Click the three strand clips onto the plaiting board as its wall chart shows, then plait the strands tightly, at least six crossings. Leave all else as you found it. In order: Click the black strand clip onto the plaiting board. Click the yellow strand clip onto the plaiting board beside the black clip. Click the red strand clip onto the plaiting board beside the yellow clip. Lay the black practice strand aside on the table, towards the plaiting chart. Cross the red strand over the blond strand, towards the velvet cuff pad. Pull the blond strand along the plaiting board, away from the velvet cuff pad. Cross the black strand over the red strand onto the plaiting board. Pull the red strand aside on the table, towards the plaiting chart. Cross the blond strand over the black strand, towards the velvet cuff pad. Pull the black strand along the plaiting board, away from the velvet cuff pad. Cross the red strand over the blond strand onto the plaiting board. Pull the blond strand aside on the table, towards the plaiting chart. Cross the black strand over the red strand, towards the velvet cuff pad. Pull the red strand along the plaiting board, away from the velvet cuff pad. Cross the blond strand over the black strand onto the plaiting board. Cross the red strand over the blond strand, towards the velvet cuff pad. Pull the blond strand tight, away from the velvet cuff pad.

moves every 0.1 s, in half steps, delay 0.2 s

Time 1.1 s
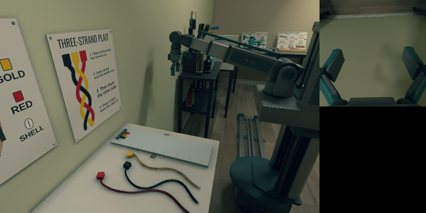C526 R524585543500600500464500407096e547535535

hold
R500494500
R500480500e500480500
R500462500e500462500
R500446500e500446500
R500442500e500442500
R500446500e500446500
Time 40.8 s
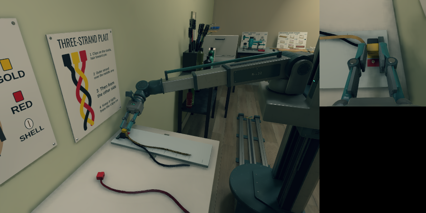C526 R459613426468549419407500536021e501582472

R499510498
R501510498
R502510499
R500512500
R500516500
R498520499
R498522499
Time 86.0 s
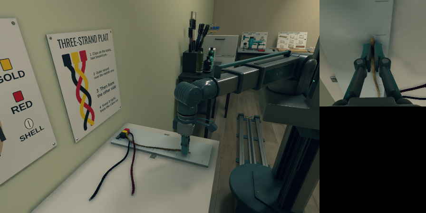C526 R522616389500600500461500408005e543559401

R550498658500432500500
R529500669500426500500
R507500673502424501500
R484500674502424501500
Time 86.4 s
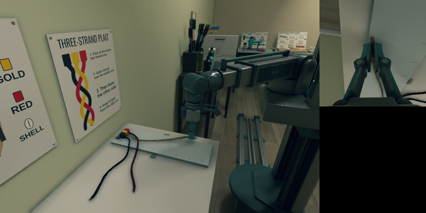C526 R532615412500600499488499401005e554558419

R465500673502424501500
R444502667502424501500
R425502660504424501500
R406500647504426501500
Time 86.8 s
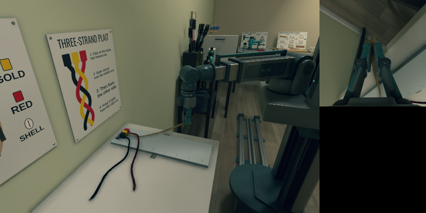C526 R529615441500600499533499406005e554558444

R395500636502428501500
R394500613502436501500
R404500591502444501500
R428500564502460501500
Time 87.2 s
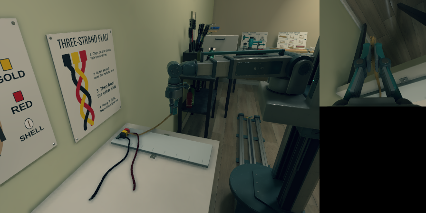C526 R514615466500600499570499429005e541558465

R450500541502474501500
R474500522502486501500
hold
hold
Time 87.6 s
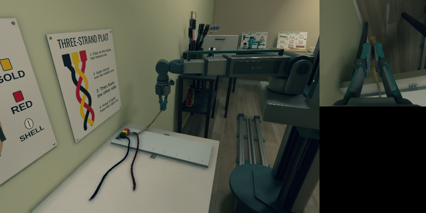C526 R502615477500600500585500447005e527558476

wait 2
R501500504
R504500507
R507500512
R510500511
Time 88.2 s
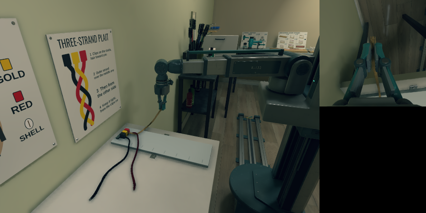C526 R501615478500600500585500448005e526558476

R516500500500506500500
R527500484500514500500
R550500457500528500500
R575500433500540500500
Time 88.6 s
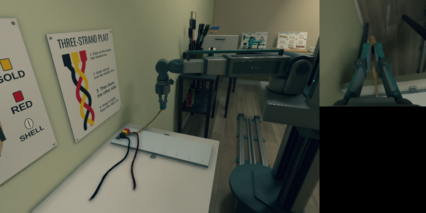C526 R502615479500600500585500447005e527558478

R598500401500556500500
R610500378498566499500
R608500354498572499500
R595502341498576499500
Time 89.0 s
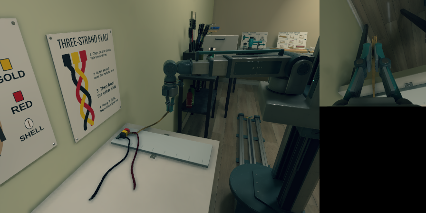C526 R514615469500600501572501430005e539558469

R573504329498576499500
R555508328498576499500
R536516344498566499500
R525524372498554499500
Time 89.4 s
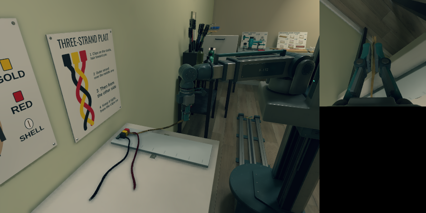C526 R531615443499600501535501406005e556558448

R513534419498532499500
R504536462498516499500
R499528489
R499514498
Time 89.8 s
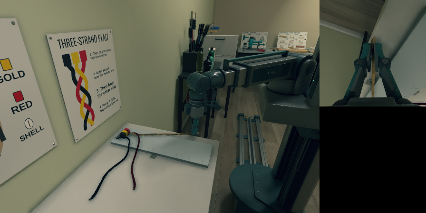C526 R537619420500600501502501400005e560561429

hold
hold
hold
R500500500500500500513
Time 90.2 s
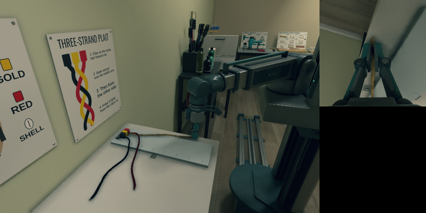C526 R537622419500600500500500400005e560564428

hold
R500498500
hold
R500496500
R500486500
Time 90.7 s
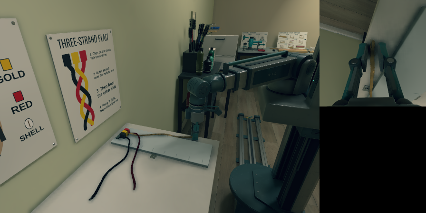C526 R537622419500600500500500400018e560564428

R497472497
R483454487500510500500
R460446469500522500500
R428458444500540500500
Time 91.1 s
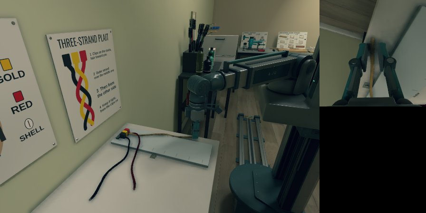C526 R536619419500600500500500400018e560562428

R398480422500556500503
R381498407500566500500
R375504401500570500505
R375504401500572500500
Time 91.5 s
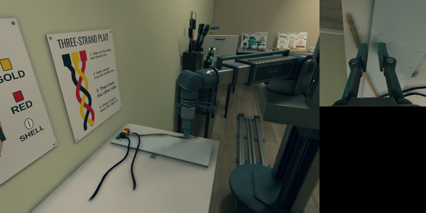C526 R524613409500600500475500403018e549556421

R375502401500572500500
R375504401500572500500
R375504401498572501503
R375504401498572501500
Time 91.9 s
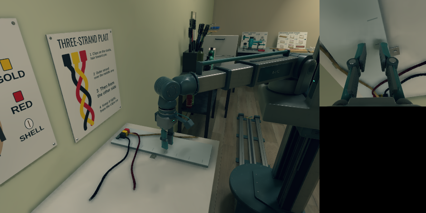C526 R505613394500600501441501419023e527556404

R375502401499572502500
R375502401500572500500
R375504401500572500503
R375504401499572502500
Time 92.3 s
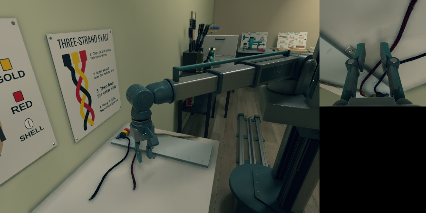C526 R481614374500600500410500456026e505557388

R377504402499570502500
R385504410499564502500
R398504422499556502500
R424502441500544500500
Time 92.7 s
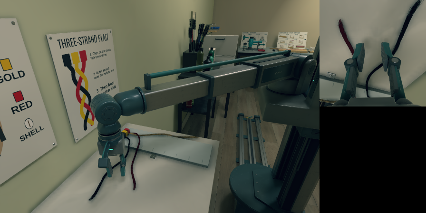C526 R459614357500600500400500497029e483557371

R450500460500530500500
R476500479
R490500491
hold
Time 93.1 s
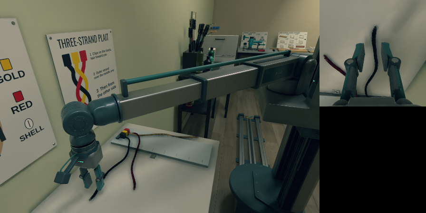C526 R447615347501600501402500522029e469558360

hold
hold
R501514498499502502500
R499530496500504500500
R499542496500504500500
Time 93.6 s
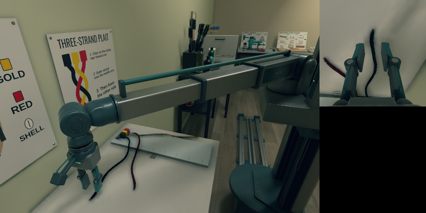C526 R446615346500600500403500523029e467558359

R499542496500502500471
R501528498
R500516500
hold
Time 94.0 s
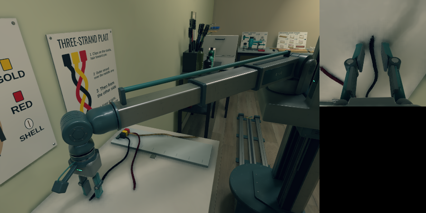C526 R446621345500600500403500525029e467563358

hold
hold
hold
hold
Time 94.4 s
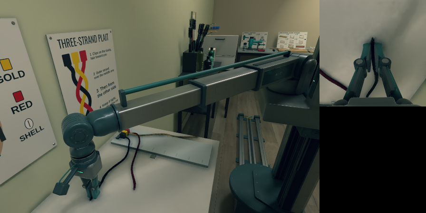C526 R446622345500600500403500525005e467565358

R500500500
R500490506
R507478512500498500500
R528458520500490500500
R554446522500478500500
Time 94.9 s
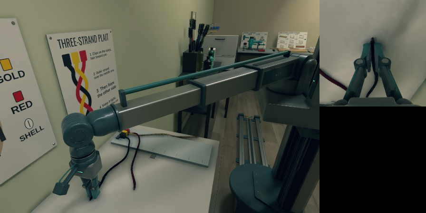C526 R446622346500600500403500525005e467565358

R600448513500458500500
R639458505500442500500
R667476508500432500500
R676488521500428500500
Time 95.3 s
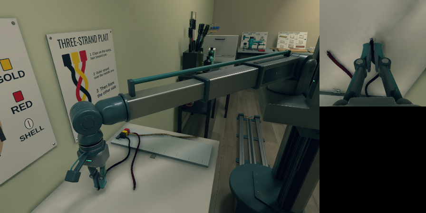C526 R454614349500600500401500514005e476557362

R675496541501428498500
R669498556501426498500
R662498575501426498500
R654500590501426498500
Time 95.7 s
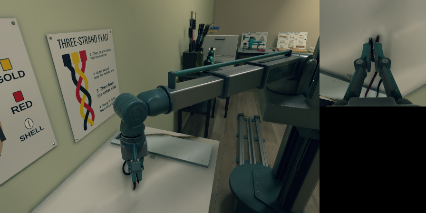C526 R483611352499600500404499472005e504555366

R643500609501426498500
R629502624501426498500
R611510636500428500500
R595518642500430500500
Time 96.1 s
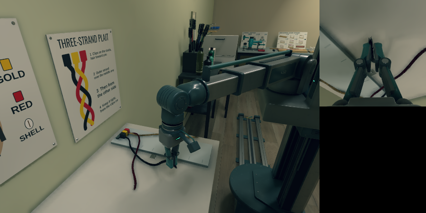C526 R510611367500600500425500433005e531555381

R577526632500436500500
R559528615502446499500
R538532576502464499500
R520532542
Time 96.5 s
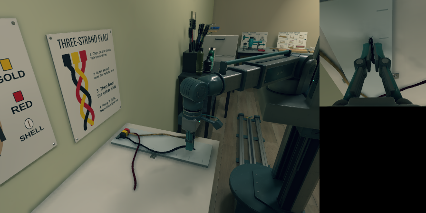C526 R528614391499600499459499409005e550557404

R506524516
R501512504500498500500
hold
hold
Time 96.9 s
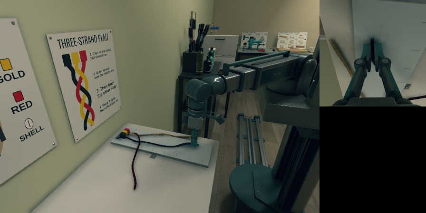C526 R533619401500600500474500403005e555561413

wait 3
R500500500500500500513
hold
R500498500
hold
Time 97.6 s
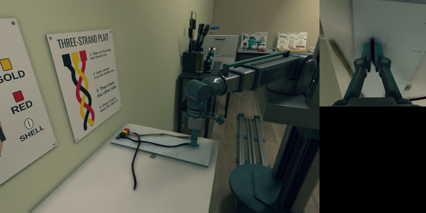C526 R533619401500600500475500403005e555561413

hold
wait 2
R500490500
R499480498
R481468485500510500500
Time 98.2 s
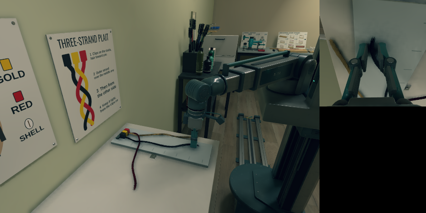C526 R533619401500600500475500403018e555561413

R459466467500524500503
R426474444500542500500
R404488425500558500505
R386500413500566500500
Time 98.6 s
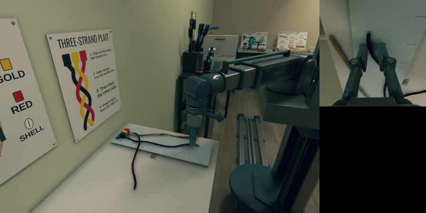C526 R530614399500600500470500405018e552558411

R381504409500570500500
R380506407500570500500
R381506407500570500505
R381506407500570500500
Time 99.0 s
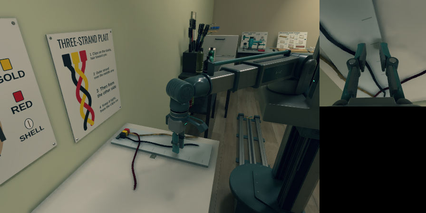C526 R512613385500600500438500422023e534556398

R381506409499570502500
R390504416499564502500
R404504425499558502500
R428502444500544500500
